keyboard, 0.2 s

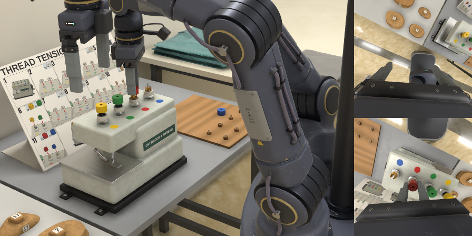R -128 567 1360, 0 100 0, -15 0 -99, 24. L -166 378 981, 0 100 0, 28 0 96, 110. Base. Camera 808, -1 43 90, 100 3 0

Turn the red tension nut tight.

R> x10
